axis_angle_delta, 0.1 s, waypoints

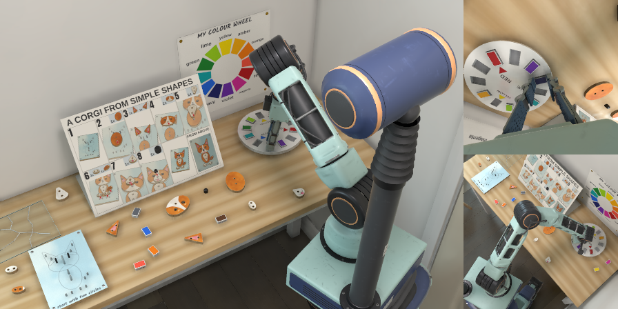R 474 -258 40, 14 10 -98, -59 81 0, 29. Base. Camera -346 835 1314, 48 -53 -70, -76 -65 -2

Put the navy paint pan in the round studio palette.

position: 0.0 0.1 0.0; rotation: -0.04 0.52 0.85 0.2; gripper: 3.9
base: 0.0 -0.1 0.0
